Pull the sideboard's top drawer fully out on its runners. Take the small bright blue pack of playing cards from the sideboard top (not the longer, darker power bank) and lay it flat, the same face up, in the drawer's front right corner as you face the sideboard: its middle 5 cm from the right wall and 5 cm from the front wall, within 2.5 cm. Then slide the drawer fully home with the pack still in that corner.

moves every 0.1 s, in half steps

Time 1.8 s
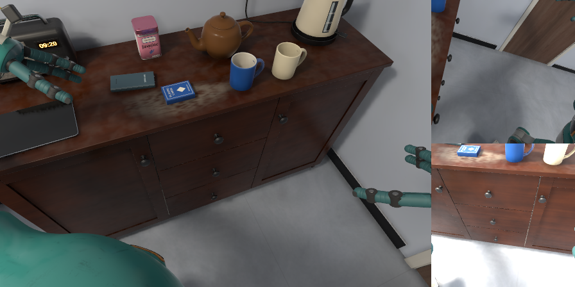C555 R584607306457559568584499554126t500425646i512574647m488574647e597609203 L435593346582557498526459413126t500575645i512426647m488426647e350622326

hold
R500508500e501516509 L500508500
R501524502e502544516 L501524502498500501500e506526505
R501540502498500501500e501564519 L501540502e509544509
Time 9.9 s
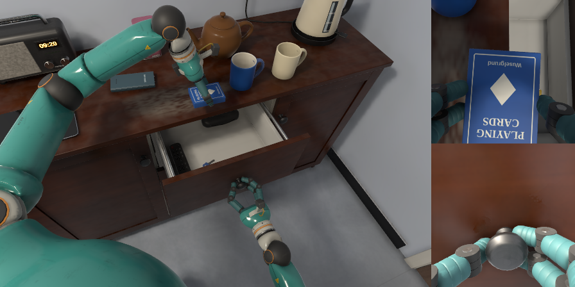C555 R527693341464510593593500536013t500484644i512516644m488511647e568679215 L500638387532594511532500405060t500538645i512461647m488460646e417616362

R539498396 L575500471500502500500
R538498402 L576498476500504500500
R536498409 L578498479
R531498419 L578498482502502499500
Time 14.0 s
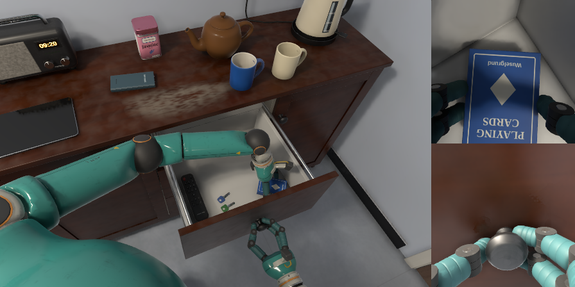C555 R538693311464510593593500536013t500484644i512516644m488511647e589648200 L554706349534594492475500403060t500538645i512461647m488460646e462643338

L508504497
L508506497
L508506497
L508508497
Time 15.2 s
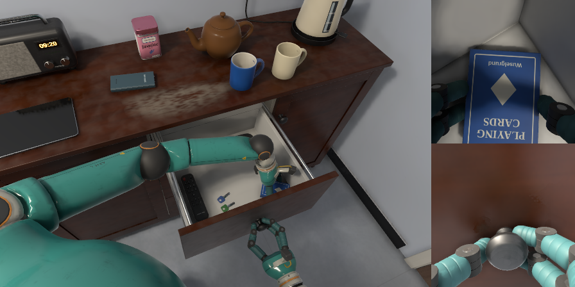C555 R538693311464510593593500536013t500484644i512516644m488511647e589648200 L557710348534594492475501403060t500538645i512461647m488461646e467643333

L499498498
hold
hold
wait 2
Rt500517492i500492497m500482492 L498498501t500490498i500509499m500508499
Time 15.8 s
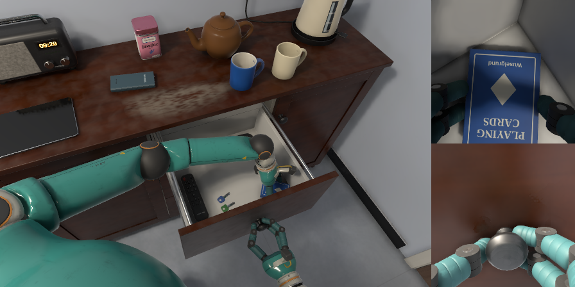C555 R538693311464510593593500536013t500484644i512516644m488511647e589648200 L557710348534594492475500403060t500538645i512461647m488461646e466643333

Rt500515493i500493498m500484493 Lt500499500i500501500m500501500
L500496500t500501500i500499500m500499500
L500494500t500502500i500497500m500497500
L498482501t500503500i500496500m500496500
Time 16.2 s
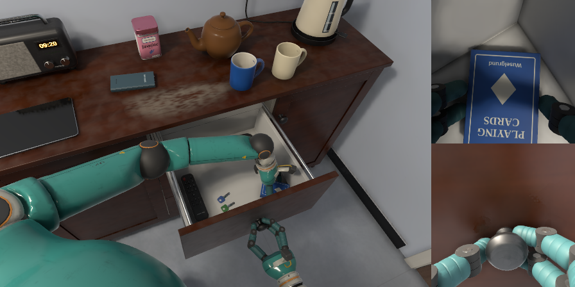C555 R538693311464510593593500536013t500484644i512516644m488511647e589648200 L557709348534594492475500403065t500541645i512459647m488459646e466643334

L497470502t500505500i500495500m500495500
L494454502i500497500m500497500
L490442503m500499500
L486426505
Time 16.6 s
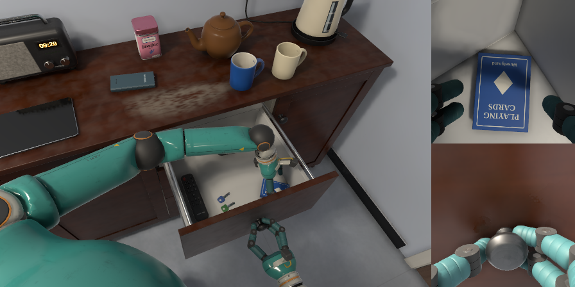C555 R538693311464510593593500536013t500484644i512516644m488511647e589648200 L555698349534594492476501403073t500545645i512456647m488455646e463640338

L484416509
L481406511
L476400512
L473398514
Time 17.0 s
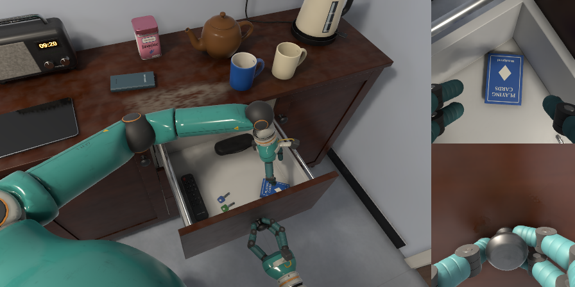C555 R538693311464510593593500536013t500484644i512516644m488511647e589648200 L551678351534594492476501403073t500546645i512456647m488455646e458632346

L473400517
L474400519e487456519
L473402517e487456516
L474410516e490454514
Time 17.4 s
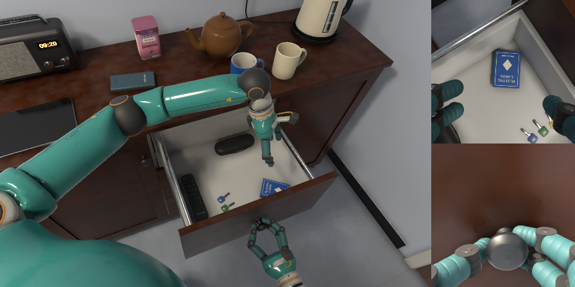C555 R538693311464510593593500536013t500484644i512516644m488511647e589648200 L545656355534594492476500403073t500546645i512456647m488455646e454622350

L476418515501502502500e493456510
L482436513
L489456508
L493478505
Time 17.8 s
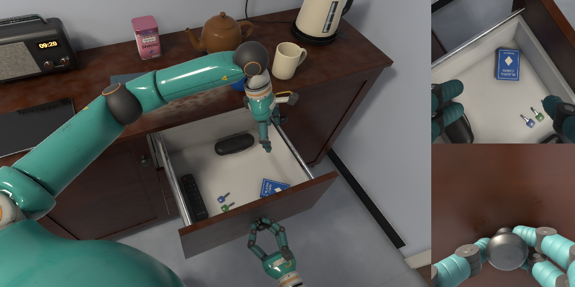C555 R538693311464510593593500536013t500484644i512516644m488511647e589648200 L542644358534594492475501403073t500546645i512456647m488455646e453614352

hold
L500500500
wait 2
R495500511
R490500527
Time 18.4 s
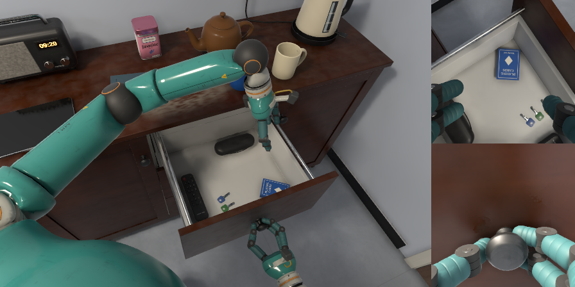C555 R538693311464510593593500536013t500484644i512517644m488511646e589648200 L542643357533594492475501403073t500546645i512456647m488455646e453614352

R480500548t500517492i500491497m500482492
R474500567500500500500t500520491i500489496m500480491
R469500581t500522490i500487496m500478490
R464500591t500522489
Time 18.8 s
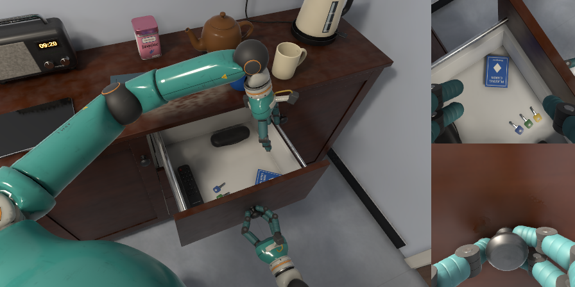C555 R534693322464509593593500536012t500484643i512516644m488511646e584659205 L542644357533594492475501403073t500546645i512456647m488455646e453614352

R460500602
R459500608500500500500
R458500611
R458500611
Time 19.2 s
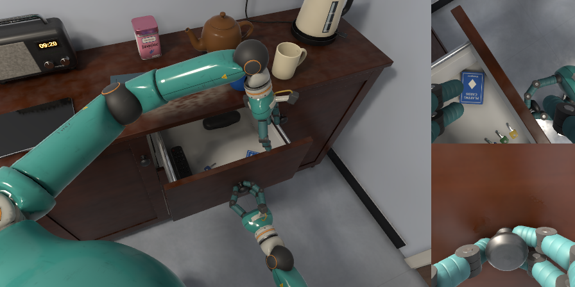C555 R526693343464509593593500536012t500484643i512516644m488510646e567680217 L542644357533594492475501403073t500546645i512456647m488455646e453614352

R459500612
R459500612
R459500612
R463500610
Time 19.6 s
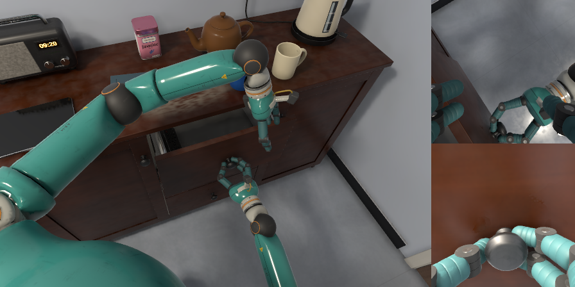C555 R517693365463509593593500537012t500484643i512516644m488510646e554688238 L542643357533594492475501403073t500546645i512456647m488455646e453614352

R468500596
R473500580
R482500562500502500500
R487500551
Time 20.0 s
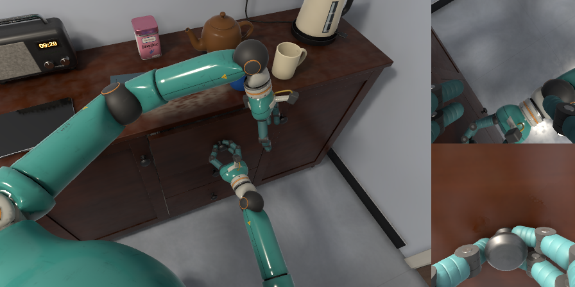C555 R511693381463509593593500537012t500484643i512515644m488510646e549687253 L542643357533594492475501403073t500546645i512456647m488455646e453614352

R492500540
R494500533
R496500530
R499500526
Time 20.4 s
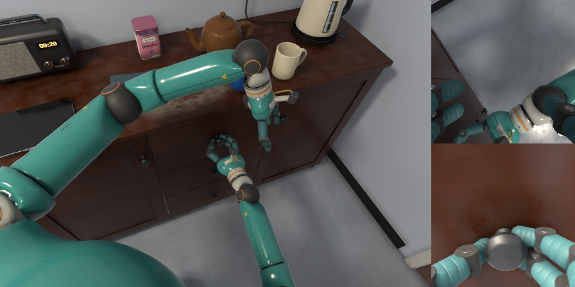C555 R508693386463509592593500537012t500484643i512515644m488509646e548685259 L542643357533594492475501403073t500546645i512456647m488455646e453614352

R499500520500500500500
R500500517
hold
hold
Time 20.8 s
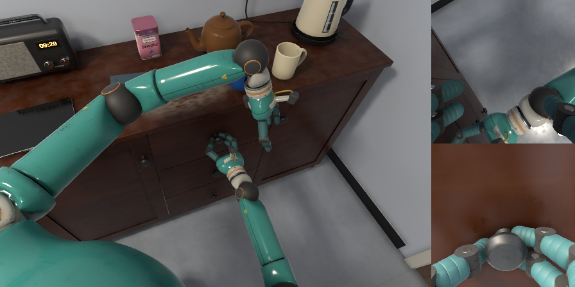C555 R508693387462509592593500538012t500484643i512515643m488509646e549684261 L542643357533594492475501403073t500546645i512456647m488455646e453614352

hold
R505498504t500512495i500494498m500489496
R508498497t500500499i500499500m500499500
R509496496t500498500i500501500m500501500
Rt500498500i500503500m500503500
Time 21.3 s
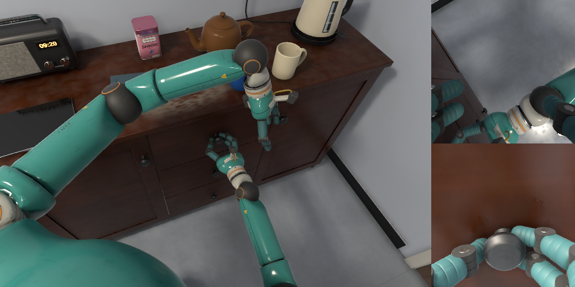C555 R508693387463509592593500538016t500480644i512516644m488510646e549685260 L542644358533594492475500403073t500546645i512456647m488455646e453614352

Rt500498500i500504500m500504500
R504498495t500494500i500510501m500512500
R506500488t500485501i500520502m500522500
R508502477t500483500i500516502m500524499
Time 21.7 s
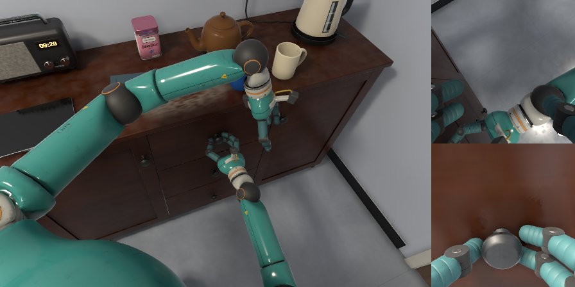C555 R509693386463509592593500537035t500472645i512526645m488522647e549685259 L542644358533594492475501403073t500546645i512456647m488455646e453614352

R514500458t500490501i500508502m500513500
R522492438t500499501i500501501m500504500
R528484426
R528478422500498500500
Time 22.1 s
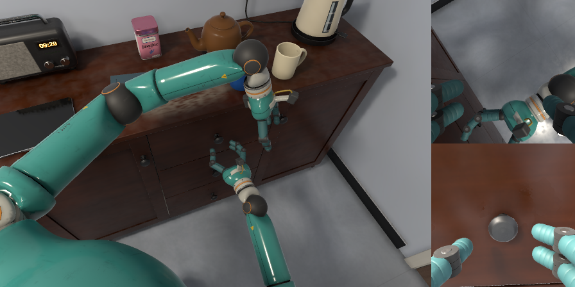C555 R514691374463510593593500537054t500464646i512534647m488535646e551688246 L542644358533594492475500403073t500546645i512456647m488455646e453614352

R527474427t500501500m500499500
R524474437
R517480451
R512486465
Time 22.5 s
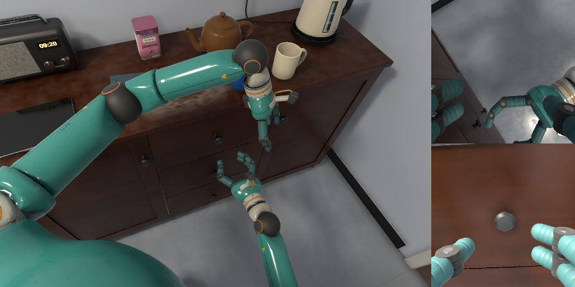C555 R519686360463510592593500537052t500465646i512534647m488534647e554688233 L542644358533594492475500403073t500546645i512456647m488455646e453614352

R506492481
hold
hold
hold
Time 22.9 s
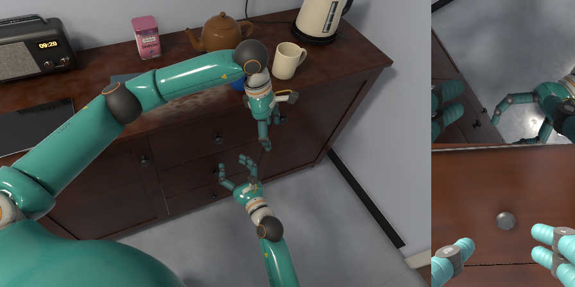C555 R520685358463509592593500537052t500465646i512534647m488534647e555688230 L542644358533594492475500403073t500546645i512456647m488455646e453614352

hold
hold
hold
hold
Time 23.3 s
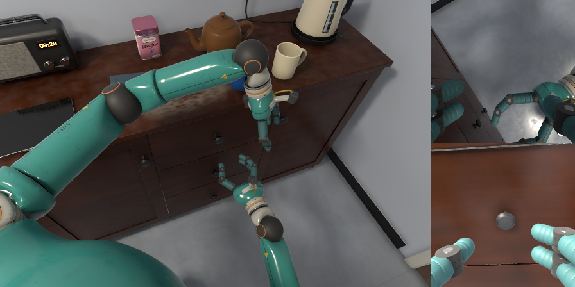C555 R520685358463509592593500537052t500465646i512534647m488534647e555688230 L542644358533594492475501403073t500546645i512456647m488455646e453614352

hold
hold
hold
hold
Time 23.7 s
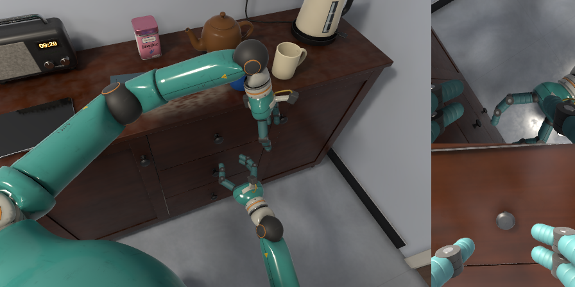C555 R520685358463509592593500537052t500465646i512534647m488534647e555688230 L542644358533594492475501403073t500546645i512456647m488455646e453614352

done
